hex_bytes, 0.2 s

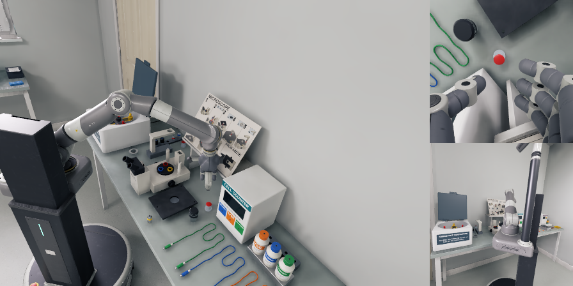R 71 871 946, 7 100 0, -1 0 100, 44, tips 0 -35 176, 30 33 178, 0 32 178, -30 33 178. Base. Camera 1844, 7 56 83, 99 -12 0

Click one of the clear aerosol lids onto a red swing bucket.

7E27B7A1A8057FF7A4B5C800800800800800800800800800800800800800800800
